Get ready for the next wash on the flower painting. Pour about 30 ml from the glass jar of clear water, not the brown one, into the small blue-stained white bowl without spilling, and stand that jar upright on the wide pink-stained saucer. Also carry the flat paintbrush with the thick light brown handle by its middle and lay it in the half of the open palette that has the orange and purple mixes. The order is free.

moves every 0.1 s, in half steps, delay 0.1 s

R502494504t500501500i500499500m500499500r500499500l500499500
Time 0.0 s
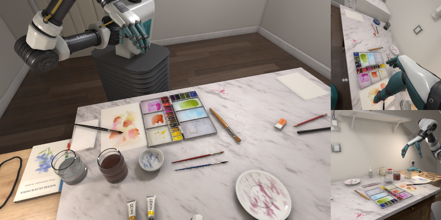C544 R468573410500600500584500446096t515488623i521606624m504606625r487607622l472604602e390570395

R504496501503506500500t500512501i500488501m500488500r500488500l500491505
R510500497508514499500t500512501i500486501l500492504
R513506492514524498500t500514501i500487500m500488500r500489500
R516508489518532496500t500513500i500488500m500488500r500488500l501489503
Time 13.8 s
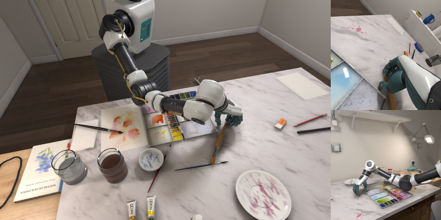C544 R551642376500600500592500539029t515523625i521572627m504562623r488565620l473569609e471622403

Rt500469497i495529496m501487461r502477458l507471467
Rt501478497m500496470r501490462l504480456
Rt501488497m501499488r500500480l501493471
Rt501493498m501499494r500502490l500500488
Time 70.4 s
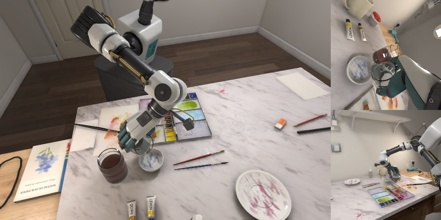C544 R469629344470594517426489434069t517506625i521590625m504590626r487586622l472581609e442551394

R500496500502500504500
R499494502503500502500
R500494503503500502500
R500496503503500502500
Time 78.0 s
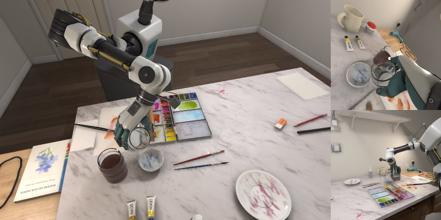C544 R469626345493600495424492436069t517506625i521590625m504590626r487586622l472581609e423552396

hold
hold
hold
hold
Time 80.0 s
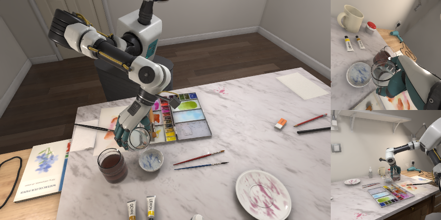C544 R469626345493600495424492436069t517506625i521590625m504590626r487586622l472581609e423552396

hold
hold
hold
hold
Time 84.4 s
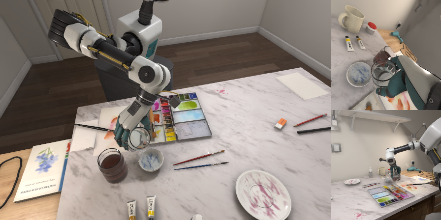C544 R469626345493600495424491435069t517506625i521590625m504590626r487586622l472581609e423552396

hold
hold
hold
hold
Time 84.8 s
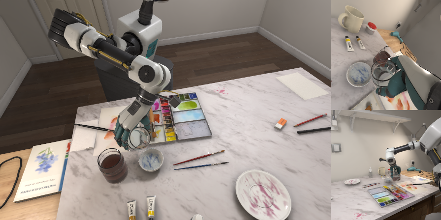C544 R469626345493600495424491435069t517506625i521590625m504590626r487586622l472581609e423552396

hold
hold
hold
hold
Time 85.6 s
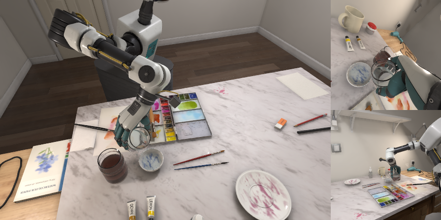C544 R469626345493600495424491435069t517506625i521590625m504590626r487586622l472581609e423552396

hold
hold
hold
hold
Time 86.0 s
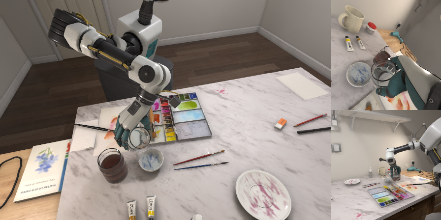C544 R469626345493600495424491435069t517506625i521590625m504590626r487586622l472581609e423552396

hold
hold
hold
hold
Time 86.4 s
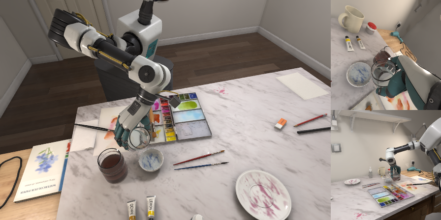C544 R469626345493600495424491435069t517506625i521590625m504590626r487586622l472581609e423552396

hold
hold
hold
hold
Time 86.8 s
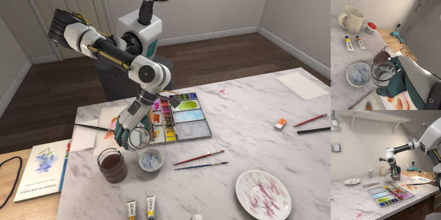C544 R469626345493600495424491435069t517506625i521590625m504590626r487586622l472581609e423552396

hold
hold
hold
hold
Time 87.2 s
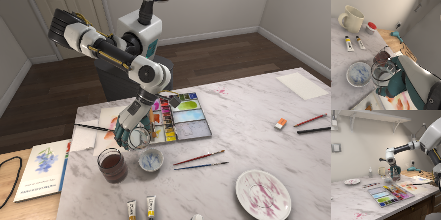C544 R469626345493600495424491435069t517506625i521590625m504590626r487586622l472581609e423552396

hold
hold
hold
hold
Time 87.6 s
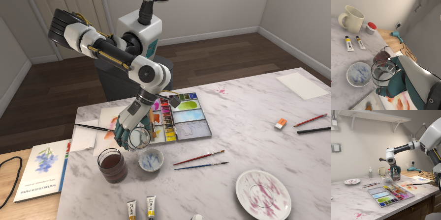C544 R469626345493600495424491435069t517506625i521590625m504590626r487586622l472581609e423552396

hold
hold
hold
hold
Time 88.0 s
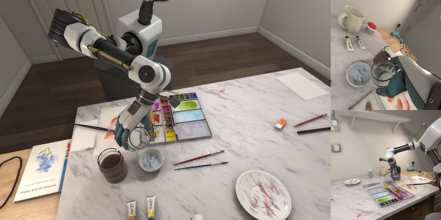C544 R469626345493600495424491435069t517506625i521590625m504590626r487586622l472581609e423552396

hold
hold
hold
hold
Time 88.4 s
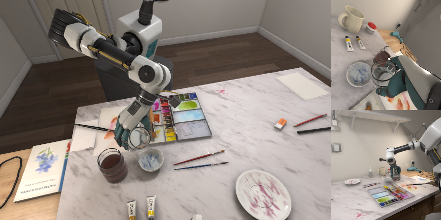C544 R469626345493600495424491435069t517506625i521590625m504590626r487586622l472581609e423552396

hold
hold
hold
hold
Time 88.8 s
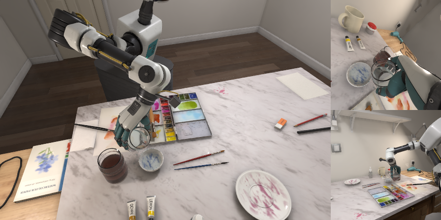C544 R469626345493600495424491435069t517506625i521590625m504590626r487586622l472581609e423552396

hold
hold
hold
hold
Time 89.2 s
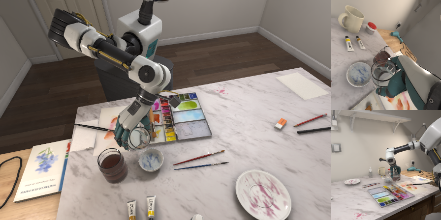C544 R469626345493600495424491435069t517506625i521590625m504590626r487586622l472581609e423552396

hold
hold
hold
hold
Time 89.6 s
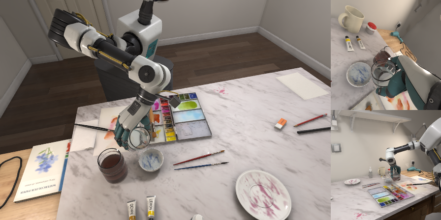C544 R469626345493600495424491435069t517506625i521590625m504590626r487586622l472581609e423552396

hold
hold
hold
hold
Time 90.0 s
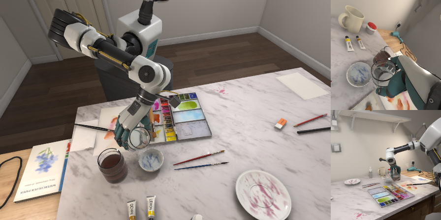C544 R469626345493600495424491435069t517506625i521590625m504590626r487586622l472581609e423552396

hold
hold
hold
hold
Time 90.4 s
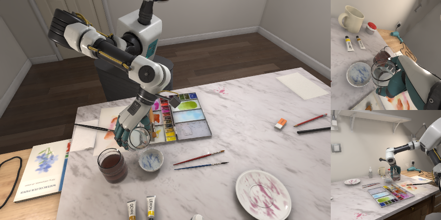C544 R469626345493600495424491435069t517506625i521590625m504590626r487586622l472581609e423552396

hold
hold
hold
hold
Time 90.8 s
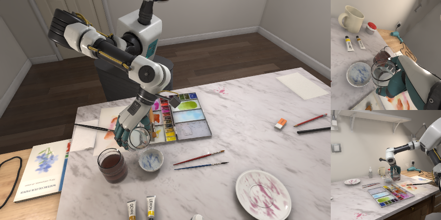C544 R469626345493600495424491435069t517506625i521590625m504590626r487586622l472581609e423552396

hold
hold
hold
hold
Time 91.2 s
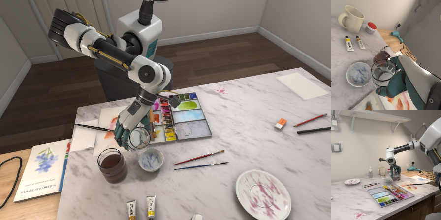C544 R469626345493600495424491435069t517506625i521590625m504590626r487586622l472581609e423552396

hold
hold
hold
hold
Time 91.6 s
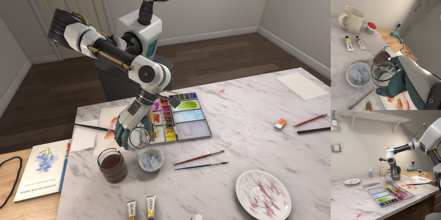C544 R469626345493600495424491435069t517506625i521590625m504590626r487586622l472581609e423552396

hold
hold
hold
hold
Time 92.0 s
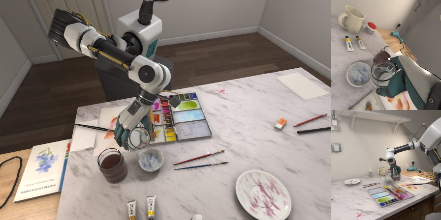C544 R469626345493600495424491435069t517506625i521590625m504590626r487586622l472581609e423552396

hold
hold
hold
hold
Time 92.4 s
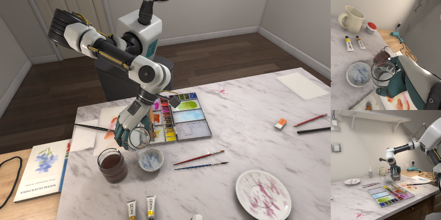C544 R469626345493600495424491435069t517506625i521590625m504590626r487586622l472581609e423552396

hold
hold
hold
hold
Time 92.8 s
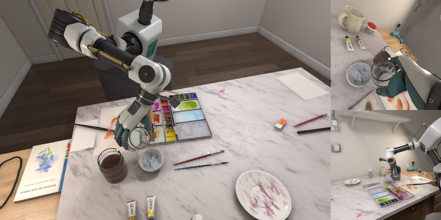C544 R469626345493600495424491435069t517506625i521590625m504590626r487586622l472581609e423552396

hold
hold
hold
hold
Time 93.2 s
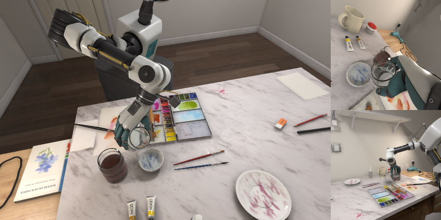C544 R469626345493600495424491435069t517506625i521590625m504590626r487586622l472581609e423552396

hold
hold
hold
hold
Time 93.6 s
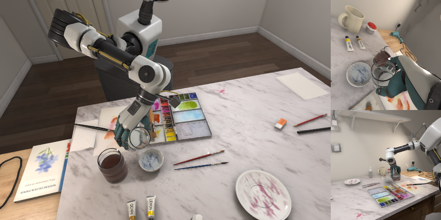C544 R469626345493600495424491435069t517506625i521590625m504590626r487586622l472581609e423552396

hold
hold
hold
hold
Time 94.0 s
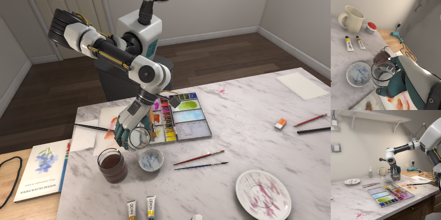C544 R469626345493600495424491435069t517506625i521590625m504590626r487586622l472581609e423552396

hold
hold
hold
hold
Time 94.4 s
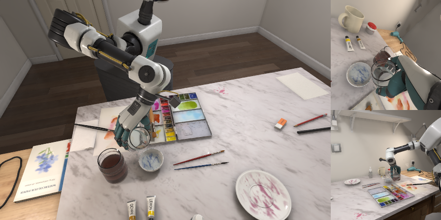C544 R469626345493600495424491435069t517506625i521590625m504590626r487586622l472581609e423552396

hold
hold
hold
hold
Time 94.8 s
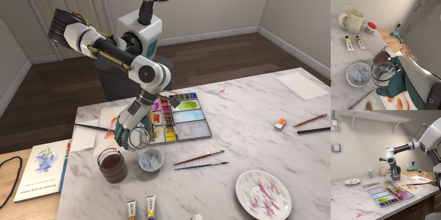C544 R469626345493600495424491435069t517506625i521590625m504590626r487586622l472581609e423552396

hold
hold
hold
hold
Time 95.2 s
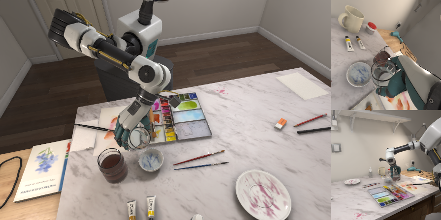C544 R469626345493600495424491435069t517506625i521590625m504590626r487586622l472581609e423552396

hold
hold
hold
hold
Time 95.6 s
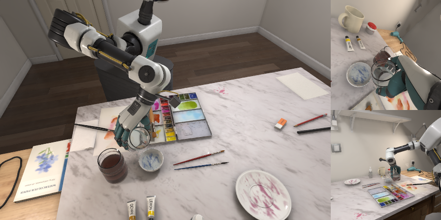C544 R469626345493600495424491435069t517506625i521590625m504590626r487586622l472581609e423552396

hold
hold
hold
hold
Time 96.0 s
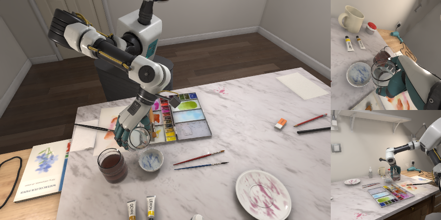C544 R469626345493600495424491435069t517506625i521590625m504590626r487586622l472581609e423552396

hold
hold
hold
hold
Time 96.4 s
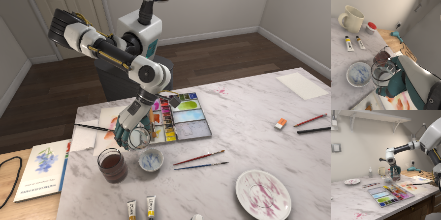C544 R469626345493600495424491435069t517506625i521590625m504590626r487586622l472581609e423552396

hold
hold
hold
hold
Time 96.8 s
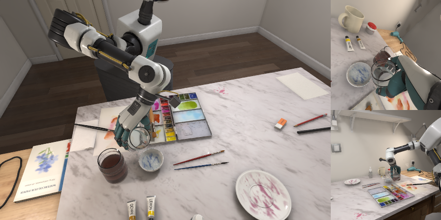C544 R469626345493600495424491435069t517506625i521590625m504590626r487586622l472581609e423552396

hold
hold
hold
hold
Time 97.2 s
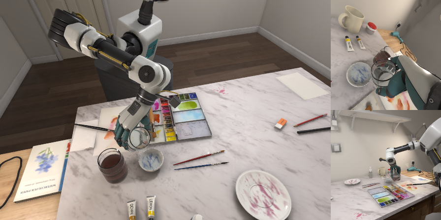C544 R469626345493600495424491435069t517506625i521590625m504590626r487586622l472581609e423552396

hold
hold
hold
hold
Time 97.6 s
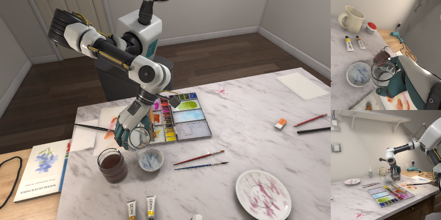C544 R469626345493600495424491435069t517506625i521590625m504590626r487586622l472581609e423552396

hold
hold
hold
hold
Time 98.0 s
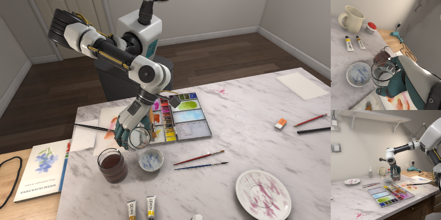C544 R469626345493600495424491435069t517506625i521590625m504590626r487586622l472581609e423552396

hold
hold
hold
hold
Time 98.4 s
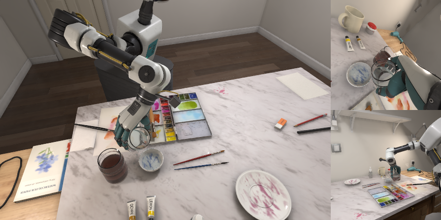C544 R469626345493600495424491435069t517506625i521590625m504590626r487586622l472581609e423552396

hold
hold
hold
hold
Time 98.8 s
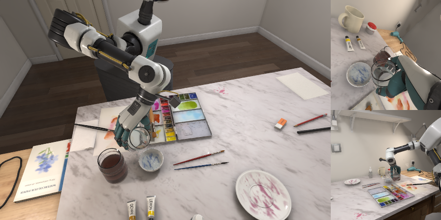C544 R469626345493600495424491435069t517506625i521590625m504590626r487586622l472581609e423552396

R498490503495500496500
R496486505492500494500
R496478505487500488500
R496472505483500482500
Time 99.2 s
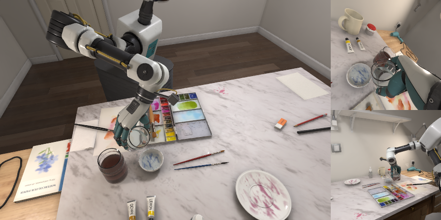C544 R469625345495600492424491435069t517506625i521590625m504590626r487586622l472581609e421553396

R499468502478500476500
R503470500473498472500
R511472496472496471500
R519474492473496472500
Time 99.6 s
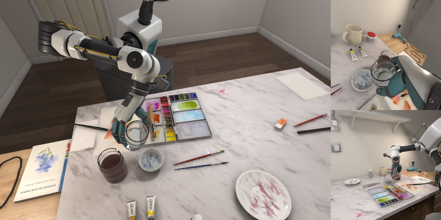C544 R470619344514596475424494436069t517506625i521590625m504590626r487586622l472581609e410559397

R524472491474496471500
R529470492474494471500
R532470491474490471500
R532468487478488473500
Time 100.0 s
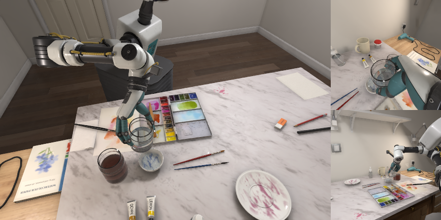C544 R475615341531587462425498434069t517506625i521590625m504590626r487586622l472581609e402568395

R534468481484484478500e487604470
R538466473488478483500e498590473
R539472462494474491500e516608469
R540472453497472498500
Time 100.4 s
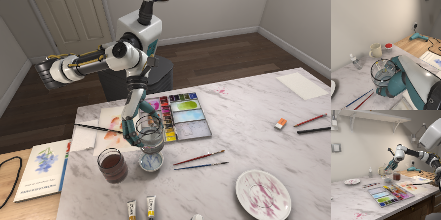C544 R483608336551575457435501424069t516506625i521590625m504590626r487586622l472581609e399585390

R549476444498468499500
R560474437498466499500
R568474433498466499500
R576476432498466499500
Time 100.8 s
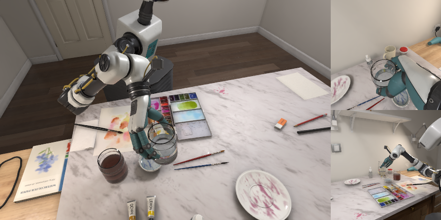C544 R494604324559575470453501412069t516506625i521590625m504590626r487586622l472581609e411609383

R585480434498466499500
R592486437498466499500
R600496443498468499500
R603504452497472500500
